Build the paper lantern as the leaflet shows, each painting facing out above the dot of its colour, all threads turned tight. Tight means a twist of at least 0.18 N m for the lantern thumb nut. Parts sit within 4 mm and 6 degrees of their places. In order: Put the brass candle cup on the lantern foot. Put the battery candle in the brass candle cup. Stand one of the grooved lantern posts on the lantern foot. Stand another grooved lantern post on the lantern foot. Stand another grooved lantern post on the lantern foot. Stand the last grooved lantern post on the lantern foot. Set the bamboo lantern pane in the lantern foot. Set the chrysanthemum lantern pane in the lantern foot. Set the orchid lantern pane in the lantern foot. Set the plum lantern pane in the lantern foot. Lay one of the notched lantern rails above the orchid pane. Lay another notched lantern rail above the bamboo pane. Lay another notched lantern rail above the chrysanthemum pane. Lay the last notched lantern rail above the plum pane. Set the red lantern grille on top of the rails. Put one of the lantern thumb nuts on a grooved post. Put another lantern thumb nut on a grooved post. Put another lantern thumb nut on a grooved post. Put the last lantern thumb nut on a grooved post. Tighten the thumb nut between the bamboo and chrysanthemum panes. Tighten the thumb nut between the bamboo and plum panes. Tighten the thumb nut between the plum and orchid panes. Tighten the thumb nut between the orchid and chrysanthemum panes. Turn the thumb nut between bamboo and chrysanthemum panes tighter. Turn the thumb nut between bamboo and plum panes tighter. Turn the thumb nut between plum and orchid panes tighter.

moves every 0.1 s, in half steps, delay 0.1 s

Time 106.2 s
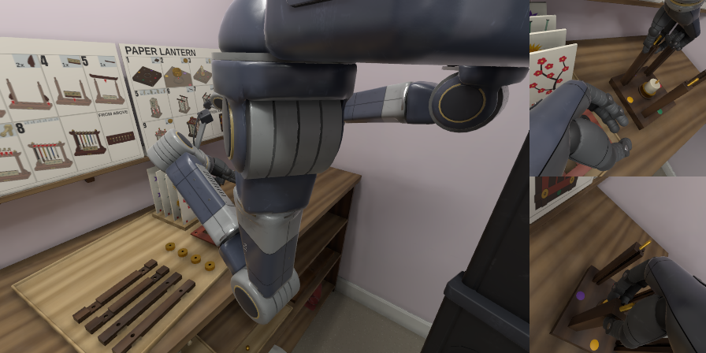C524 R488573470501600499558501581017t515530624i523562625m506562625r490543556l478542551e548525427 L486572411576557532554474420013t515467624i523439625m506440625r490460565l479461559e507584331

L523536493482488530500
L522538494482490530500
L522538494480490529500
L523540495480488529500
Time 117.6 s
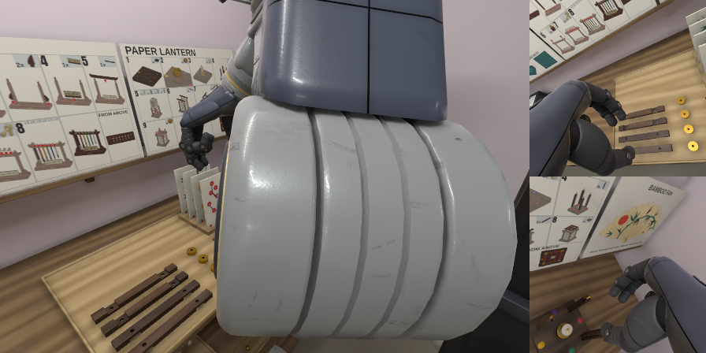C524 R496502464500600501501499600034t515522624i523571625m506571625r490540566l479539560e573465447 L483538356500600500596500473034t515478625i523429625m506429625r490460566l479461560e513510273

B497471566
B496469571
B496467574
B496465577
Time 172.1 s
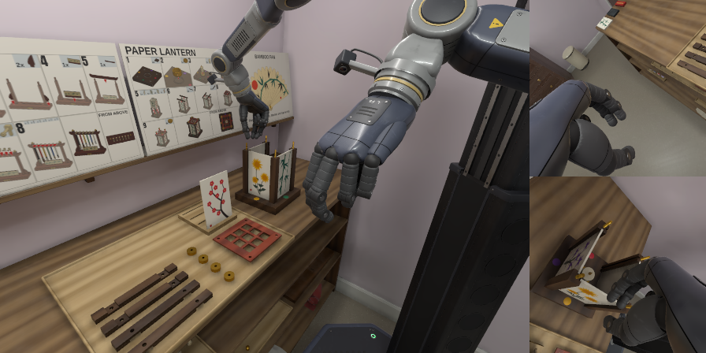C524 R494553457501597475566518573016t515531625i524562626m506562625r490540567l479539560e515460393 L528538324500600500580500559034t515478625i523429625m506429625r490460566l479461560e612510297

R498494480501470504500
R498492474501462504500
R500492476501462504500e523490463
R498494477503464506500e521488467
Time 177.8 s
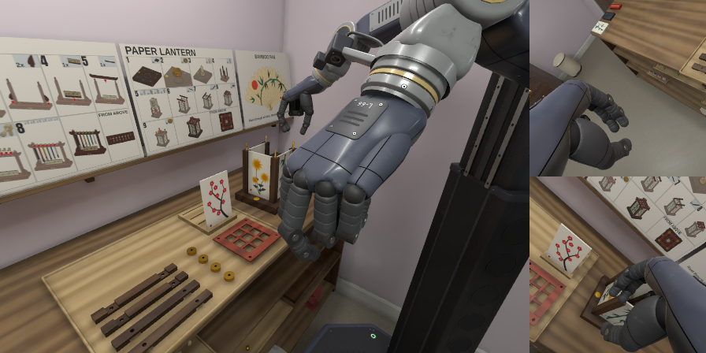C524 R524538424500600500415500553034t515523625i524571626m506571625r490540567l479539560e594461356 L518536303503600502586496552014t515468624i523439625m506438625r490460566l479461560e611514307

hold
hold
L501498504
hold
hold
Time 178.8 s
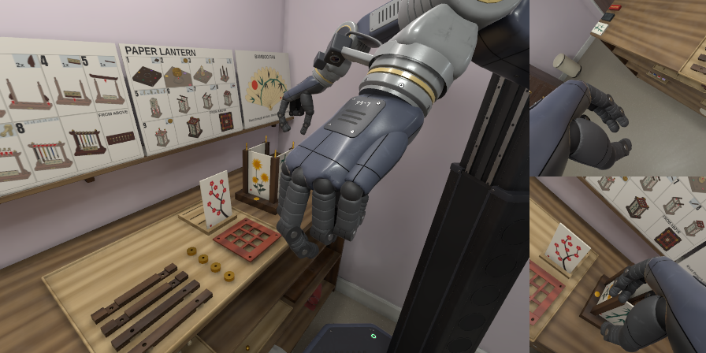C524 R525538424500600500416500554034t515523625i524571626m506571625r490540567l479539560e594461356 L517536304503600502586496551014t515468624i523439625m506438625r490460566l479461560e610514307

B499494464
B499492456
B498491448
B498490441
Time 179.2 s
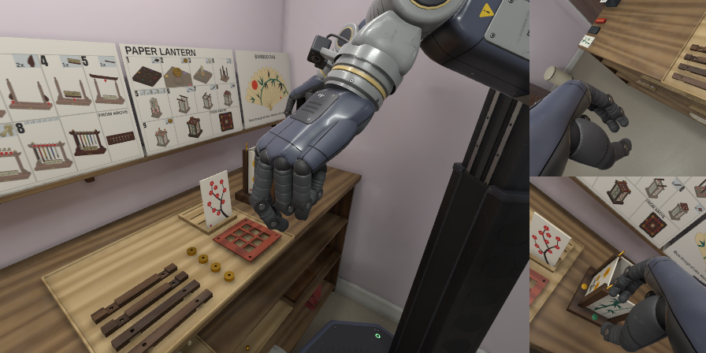C524 R531538435500600500422500563034t515523625i524571626m506571625r490540567l479539560e592461360 L510536316503600501591496542014t515468624i523439625m506438625r490460566l479461560e603514309

B498489435
B498488430
B497488426
B497488422
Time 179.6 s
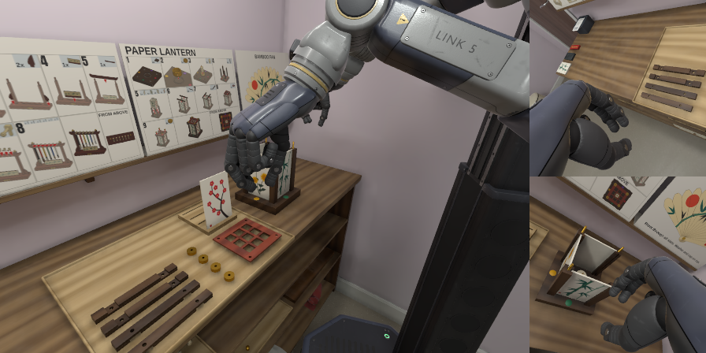C524 R544538452500600500436500577034t515523625i524571626m506571625r490540567l479539560e590461367 L501536340504600501597496523014t515468624i523439625m506438625r490460566l479461560e591514315

B497487420
B498486420
B498487420
B497487421
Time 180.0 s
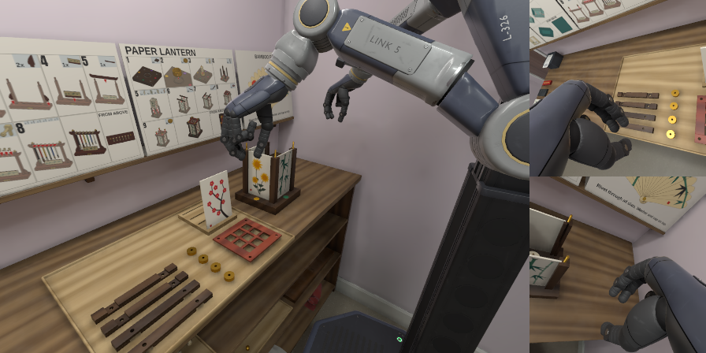C524 R566538469500600500456500590034t515523625i524571626m506571625r490540567l479539560e589461375 L497536370504600500600496499014t515468624i523439625m506438625r490460566l479461560e578514325

B497487424
B498488428
B498489432
B498489437
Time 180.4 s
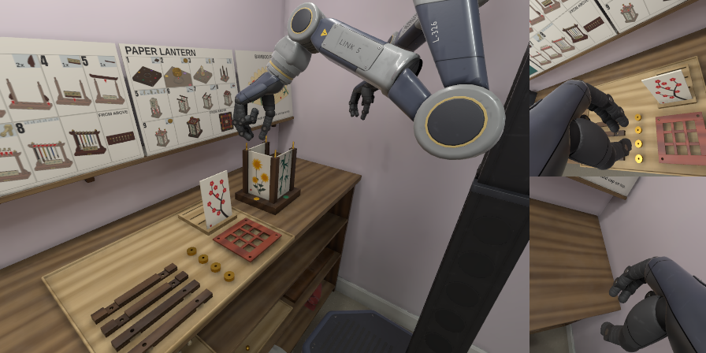C524 R592538482500600500481500598034t515523625i524571626m506571625r490540567l479539560e591461385 L500535404503600499596496473014t515468624i523439625m506438625r490460566l479461560e565514340

B498490444
B498492451
B499494459
B499495468
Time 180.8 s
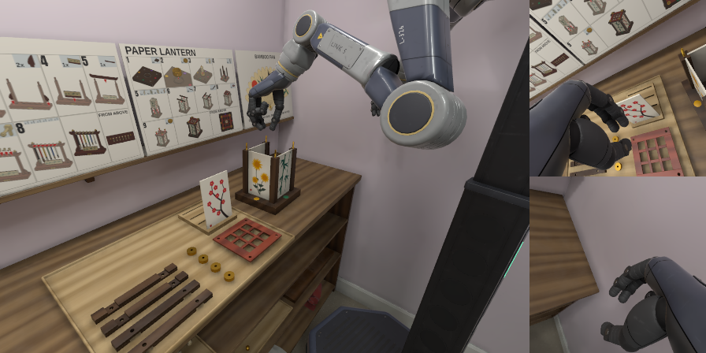C524 R609538486500600500495500600034t515523625i524571626m506571625r490540567l479539560e593461390 L506536422503600498591496459014t515468624i523439625m506438625r490460566l479461560e562514348

B499496477
L501500499 B500497486
hold
hold
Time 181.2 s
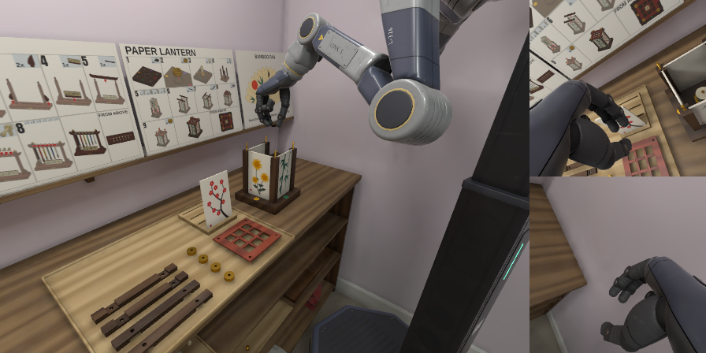C524 R617538487500600500503500600034t515523625i524571626m506571625r490540567l479539560e594461392 L510536431503600498588496452014t515468624i523439625m506438625r490460566l479461560e560514353

hold
hold
hold
hold
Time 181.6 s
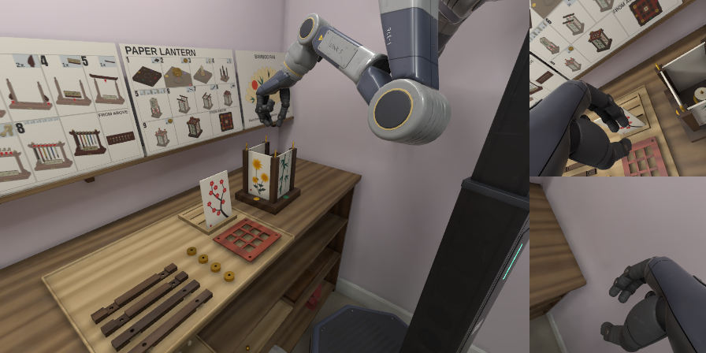C524 R617538487500600500503500600034t515523625i524571626m506571625r490540567l479539560e594461392 L510536431503600498588496452014t515468624i523439625m506438625r490460566l479461560e560514353

hold
R503504500 L503504500
R503516500e500516500 L503514500e500516500
R503530500e500532500 L501528499e500534503
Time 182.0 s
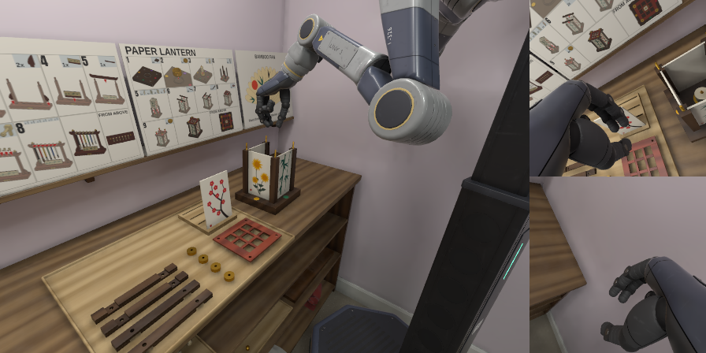C524 R617539487500600500503500600034t515523625i524571626m506571625r490540567l479539560e594461392 L510537431503600498588496452014t515468624i523439625m506438625r490460566l479461560e560514353

R501542499e500542500 L501542499e500542500
R501552499e503548500 L503550500e500540494
R503550500e503550500 L503550500e500538494
R503542500e501542499 L503542500e500540497
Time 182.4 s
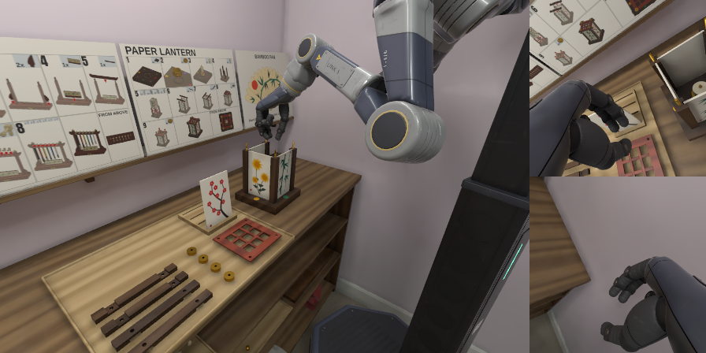C524 R617549487500600500503500600034t515523625i524571626m506571625r490540567l479539560e594470392 L510547431503600498588496452014t515468624i523439625m506438625r490460566l479461560e560522352

R503540500e500540500 L504538499e499540499
R501538499e500538500 L504536499e500542500
R501538499e500540500 L501538499e501542501
R503538500e500540500 L501538499e501542501
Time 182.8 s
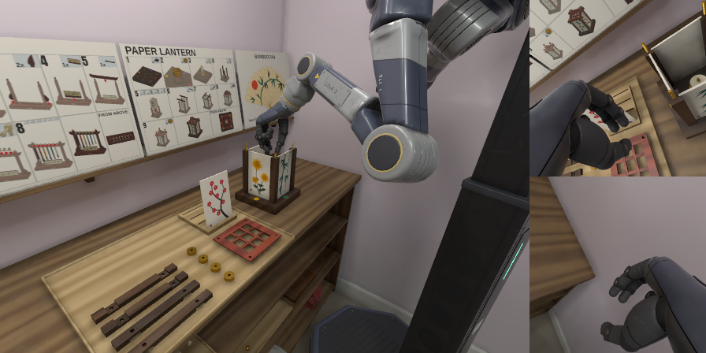C524 R617559487500600500503500600034t515523625i524571626m506571625r490540567l479539560e595482392 L510557431503600498588496452014t515468624i523439625m506438625r490460566l479461560e560533352

R503538500e499538501 L503536500e500542503
R503528500e496530501 L503528500e500544508
R503514500 L503514500e501530507
Le500510503
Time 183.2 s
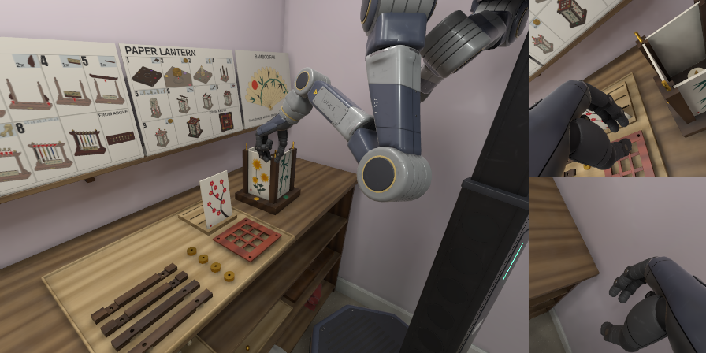C524 R617565487500600500503500600034t515523625i524571626m506571625r490540567l479539560e594488392 L510563431503600498588496452014t515468624i523439625m506438625r490460566l479461560e560541353

hold
hold
hold
L485490498500502500500
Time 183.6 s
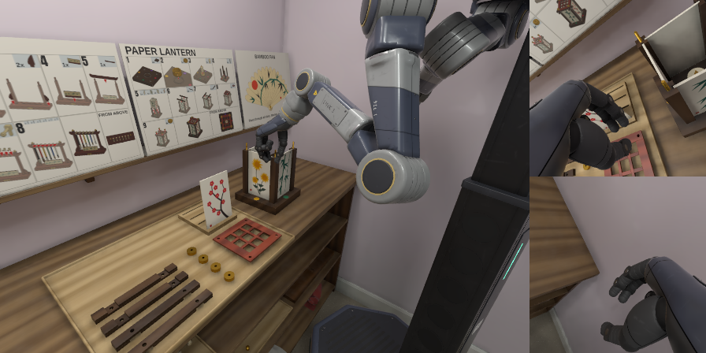C524 R617565487500600500503500600034t515523625i524571626m506571625r490540567l479539560e594488392 L510563431503600498588496452014t515468624i523439625m506438625r490460566l479461560e560541353

L463480496499504499500
L438484492497506497500
L418490491497508497500
L413498490497510497500
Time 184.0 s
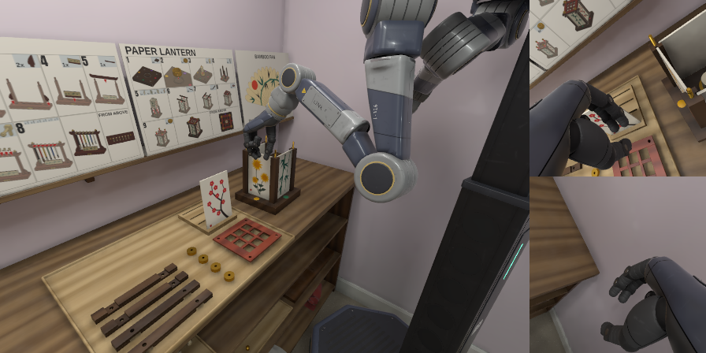C524 R617565487500600500503500600034t515523625i524571626m506571625r490540567l479539560e594488392 L497560430505600497586494449014t515468624i523439625m506438625r490460566l479461560e563547371

L415504491497510497500e509508676
L414506489497510497500e481488669
L410508488497510500500e451474639
L416518488497508500500
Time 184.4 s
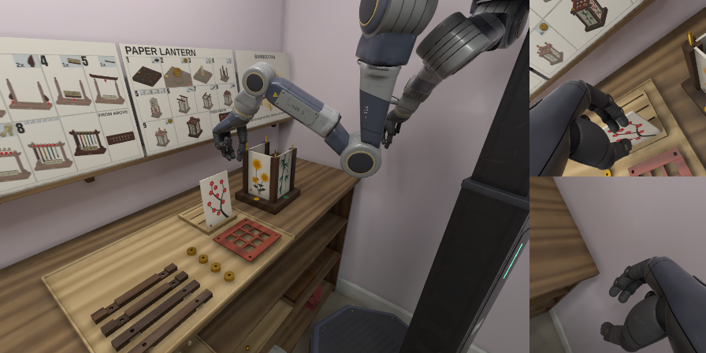C524 R617565487500600500503500600034t515523625i524571626m506571625r490540567l479539560e594488392 L480561428508600495582491443014t515468624i523439625m506438625r490460566l479461560e563547400

L427528488497508500500
L457536491
L487538495
L501524499499500501500
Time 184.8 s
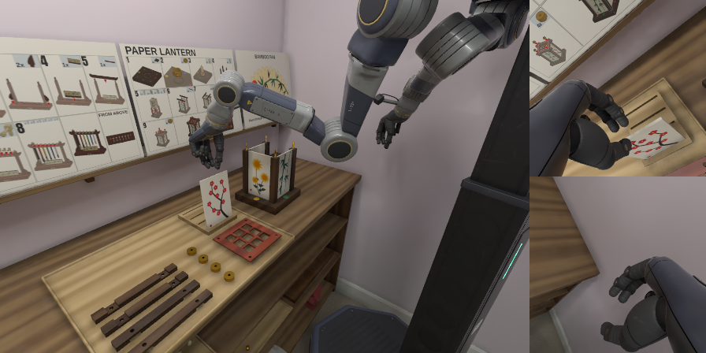C524 R617565487500600500503500600034t515523625i524571626m506571625r490540567l479539560e594488392 L467569426509599494579489440014t515468624i523439625m506438625r490460566l479461560e553543413

R504500499
L503500500
hold
hold
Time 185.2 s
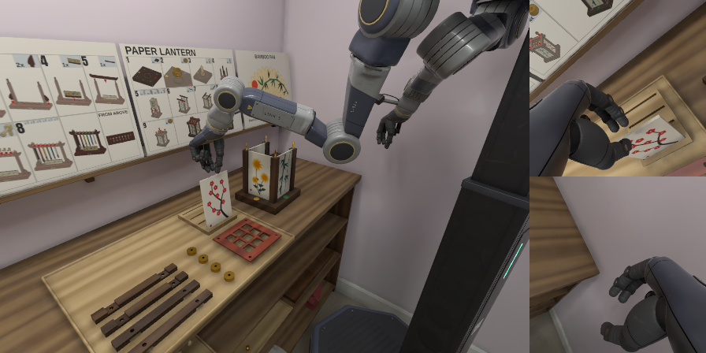C524 R617565487500600500503500600034t515523625i524571626m506571625r490540567l479539560e594488392 L467570427509599493579489440014t515468624i523439625m506438625r490460566l479461560e553543412

hold
Le502496511
Le504486534
Le503476554
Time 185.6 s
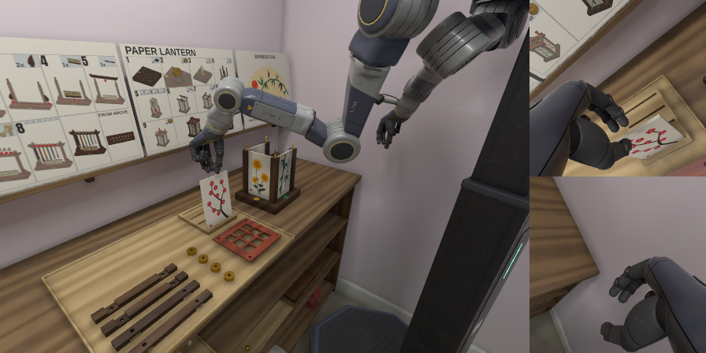C524 R617565486500600500503500600034t515523625i524571626m506571625r490540567l479539560e594488392 L467570426509599494579489440014t515468624i523439625m506438625r490460566l479461560e554542415

Le501468564
L501498499e500462565
Le496456566
Le493450566
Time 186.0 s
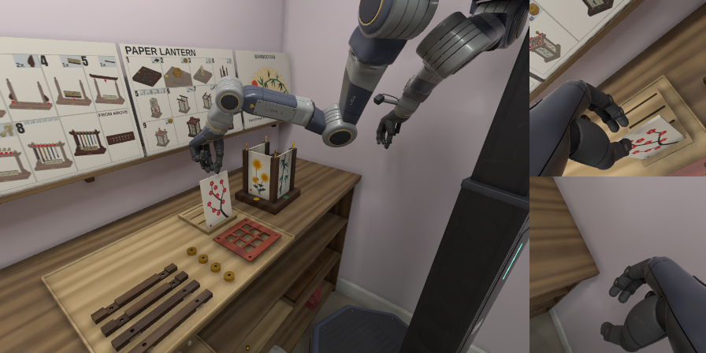C524 R617565487500600500503500600034t515523625i524571626m506571625r490540567l479539560e594488392 L467570427509599494579489440014t515468624i523439625m506438625r490460566l479461560e554536426

Le491444565
Le487440560
Le485436557
Le481430553
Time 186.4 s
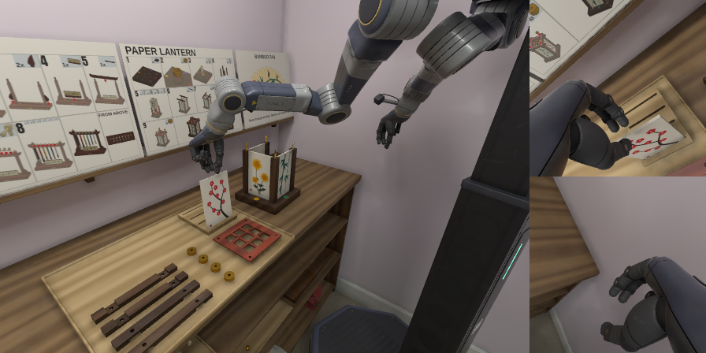C524 R617565487500600500503500600034t515523625i524571626m506571625r490540567l479539560e594488392 L467570427509599494579489440014t515468624i523439625m506438625r490460566l479461560e552524439

Le475426547
Le476432539
L503498500e485458522
Le497484508
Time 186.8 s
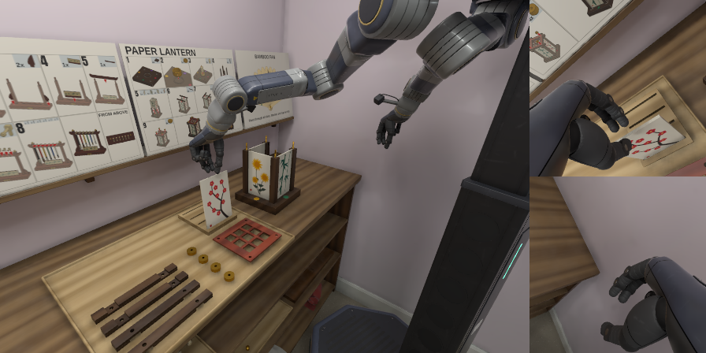C524 R617565487500600500503500600034t515523625i524571626m506571625r490540567l479539560e594488392 L467570427509599494579489440014t515468624i523439625m506438625r490460566l479461560e547509450

hold
hold
L504508499
L506520497501500501500
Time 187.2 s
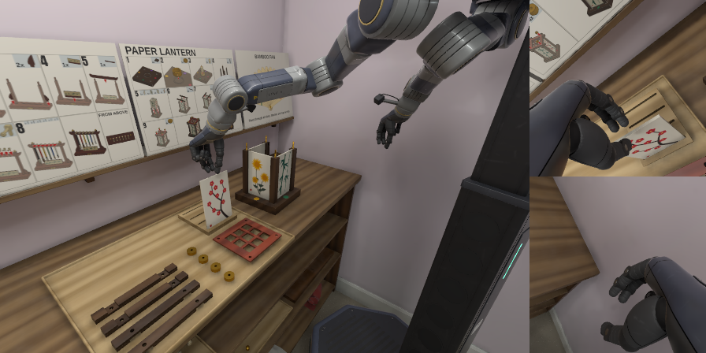C524 R617565487500600500503500600034t515523625i524571626m506571625r490540567l479539560e594488392 L467570427509599493579489440014t515468624i523439625m506438625r490460566l479461560e546507451

L503526497
L503524497
L504520499
L503514500
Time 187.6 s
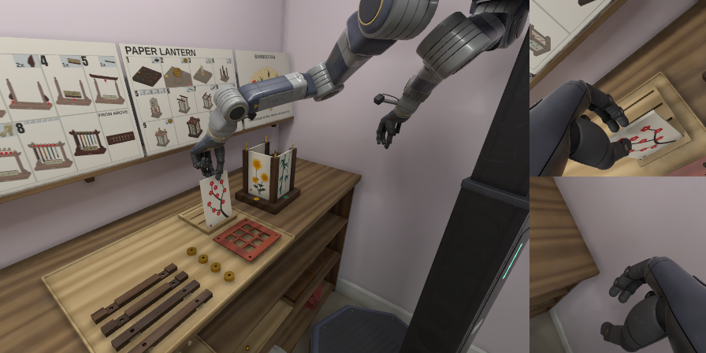C524 R617565487500600500503500600034t515523625i524571626m506571625r490540567l479539560e594488392 L468576426508599494579490440014t515468624i523439625m506438625r490460566l479461560e547510449

hold
hold
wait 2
Lt501494500i498504500m498504500
Lt501492500m498505500
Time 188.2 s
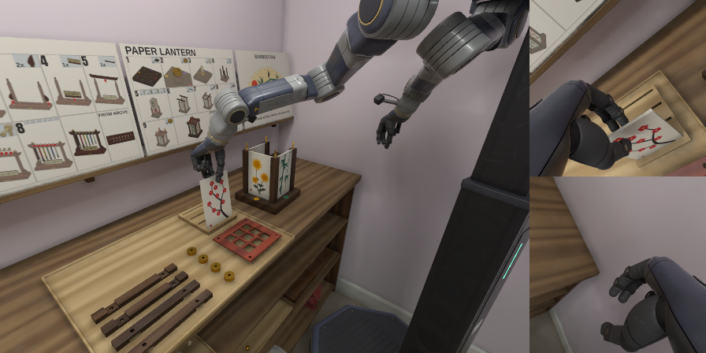C524 R617565487500600500503500600034t515523625i524571626m506571625r490540567l479539560e594488392 L468577426508599494579490440014t515468624i523439626m506438625r490460566l479461560e547511449

Lt501492500m498505500
Li499506498m499506498
Lm500505498
Lt500496499i500506499m500507497
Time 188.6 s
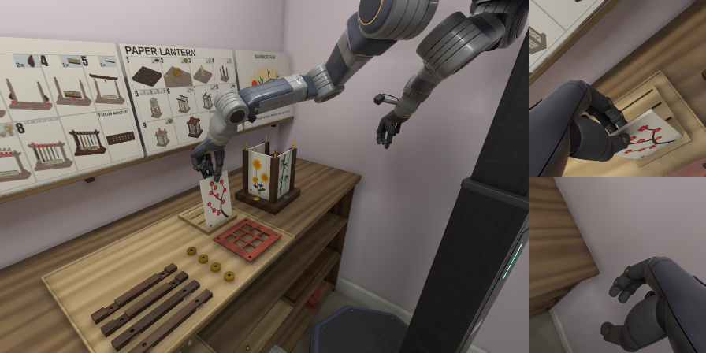C524 R617565487500600500503500600034t515523625i524571626m506571625r490540567l479539560e594488392 L468577426508599494579490440001t516461625i521445625m504444625r490460566l479461560e547511449

Lt500495498m501507497
Lm501507496
Lt499495498i499506498m501508496
Lt499492497
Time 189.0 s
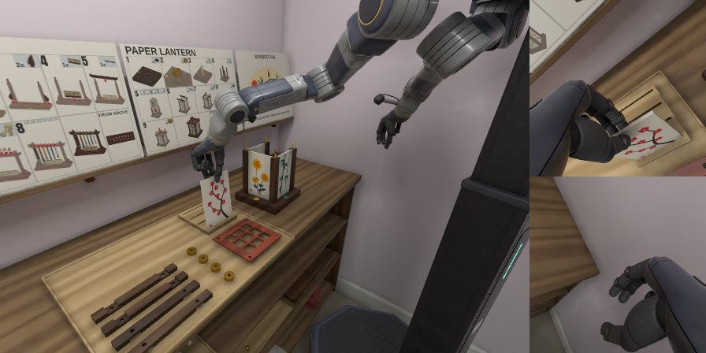C524 R617565487500600500503500600034t515523625i524571626m506571625r490540567l479539560e594488392 L468577426508599494579490440000t516463625i521447625m505447624r490460566l479461560e547511449

Lt499489495i499504498
hold
L501494499
L503472500e498484510
L504444502e501474516
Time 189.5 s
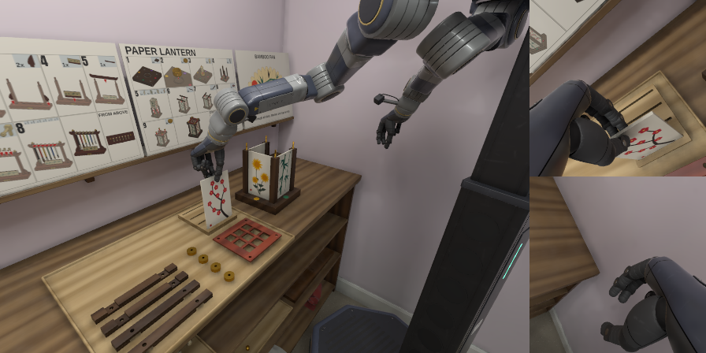C524 R617565487500600500503500600034t515523625i524571626m506571625r490540567l479539560e594488392 L468576426508599494579490440000t515463624i520448624m505449623r490460566l479461560e547511449

L511418509499492501500e513460523
L519404518499484501500e530446530
L531402531500476500500e551438532
L536406540500470500500e567436528
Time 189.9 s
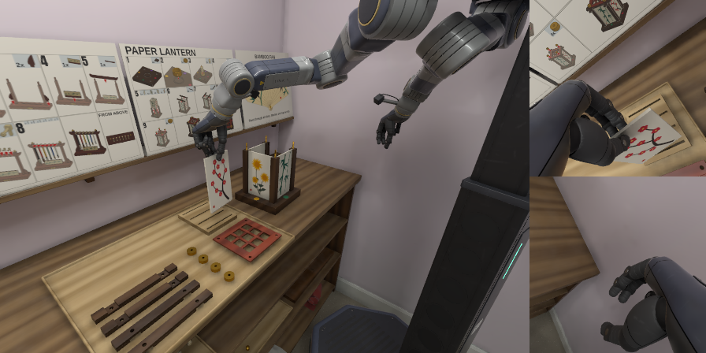C524 R617565487500600500503500600034t515523625i524571626m506571625r490540567l479539560e594488392 L470558429508600494584490446000t515463624i520447624m505449623r490460566l479461560e550502454

L541410544500466500500e581434523
L542412546499464501500e589436514
L542414546499462501500e590440504
L542414546500462503500e584446494
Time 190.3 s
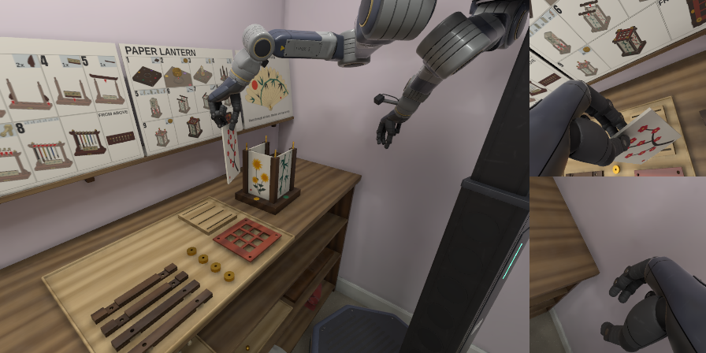C524 R617565487500600500503500600034t515523625i524571626m506571625r490540567l479539560e594488392 L479539439508600496595491470000t515463624i520447625m505449623r490460566l479461560e567488458

L543414547501464501500
L543414547500464500500
L540420547499462501500
L540430547499462501500
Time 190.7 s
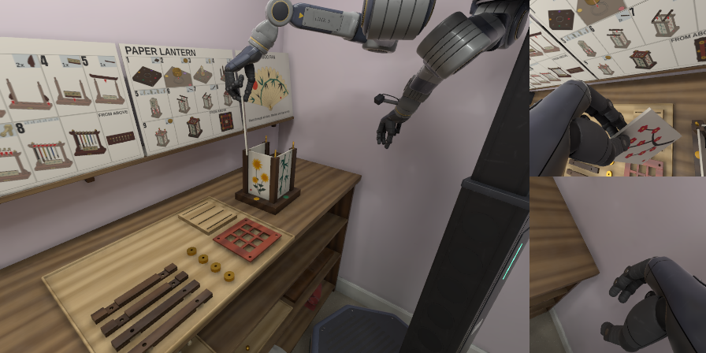C524 R617565487500600500503500600034t515523625i524571626m506571625r490540567l479539560e594488392 L488520450508600499600492498000t515463624i520447625m505449623r490460566l479461560e585478456

L540446547500462500500
L542464546500462500500
L542484546500464500500
L540498547500464500500e510514493
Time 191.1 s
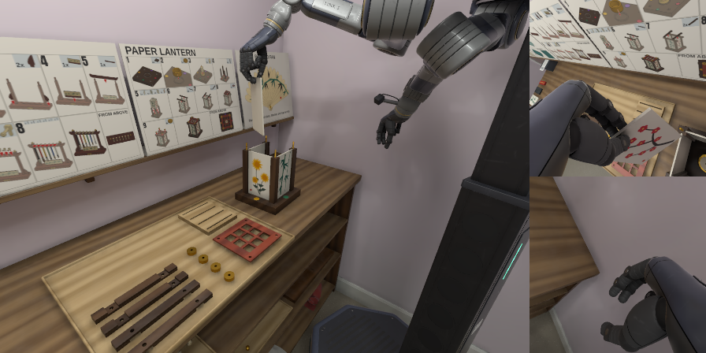C524 R617565487500600500503500600034t515523625i524571626m506571625r490540567l479539560e594488392 L497510460506600501596494526000t515463624i520447625m505449623r490460566l479461560e592479453

L542506546500462500500e509510495
L542508546500462500500e501506499
L542510546500464500500
L540510547501464501500
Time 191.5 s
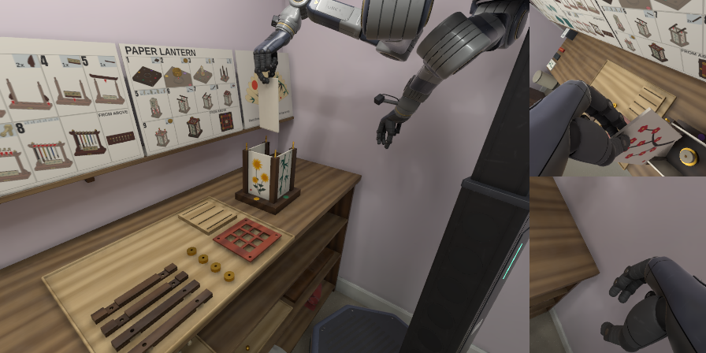C524 R617565487500600500503500600034t515523625i524571626m506571625r490540567l479539560e594488392 L506511471505600502585494552000t515463624i520447625m505449623r490460566l479461560e595482451

L541510544501462501500
L541510544500462500500
L539514543500464500500e480490510
L535520538501468499500e484480509
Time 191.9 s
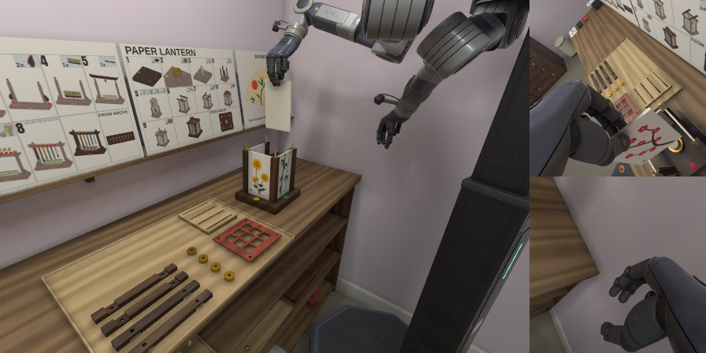C524 R617565487500600500503500600034t515523625i524571626m506571625r490540567l479539560e594488392 L514514481503600503567496574000t515463624i520447625m505449623r490460566l479461560e592483452

L523530525501480499500e491482505
L511534512500490500500e497496500
L504524502e501500499
Le500502500
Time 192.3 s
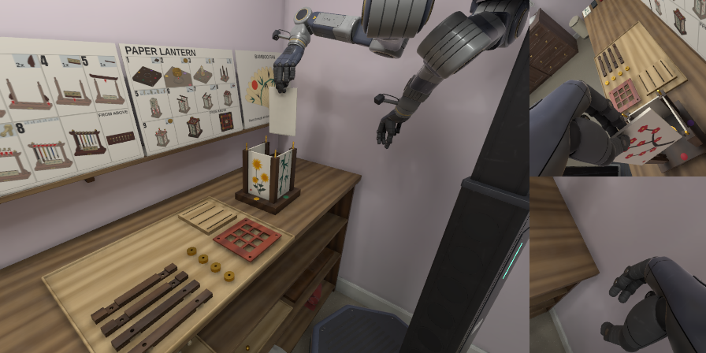C524 R618565487500600500503500600034t515523625i524571626m506571625r490540567l479539560e595488392 L519521486502600503557496582000t515463624i520447625m505449623r490460566l479461560e590481454

hold
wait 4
L500498497
hold
hold
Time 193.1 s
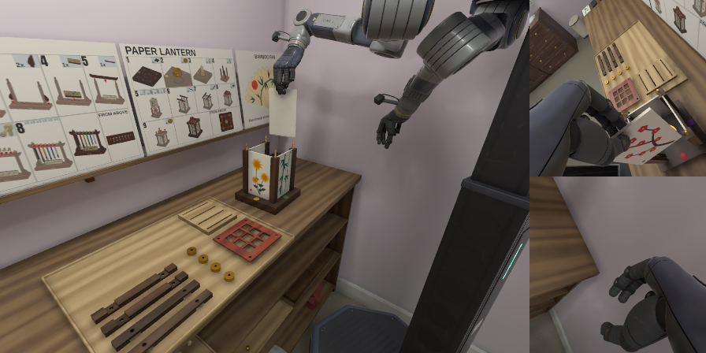C524 R617565487500600500503500600034t515523625i524571626m506571625r490540567l479539560e594488392 L519521486503600503557496582000t515463624i520447625m505449623r490460566l479461560e590481454

L500498497
hold
L500498497501504501500
L500498497498512504500
L499498496495514507500
L499498496497514508500
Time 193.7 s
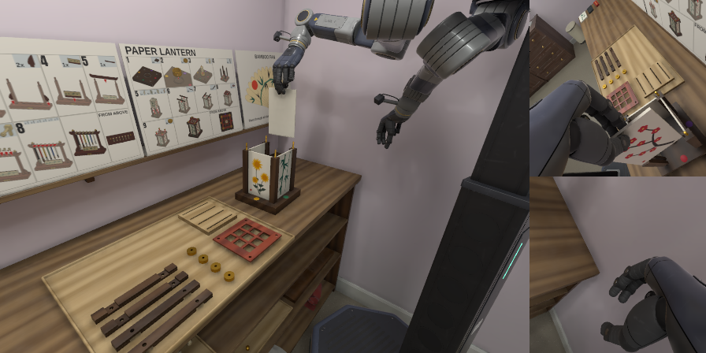C524 R617565487500600500503500600034t515523625i524571626m506571625r490540567l479539560e594488392 L518521486501600502562498579000t515463624i520447625m505449623r490460566l479461560e591482453

L500498497498510504500
L500498497499504501500
L500498497
hold
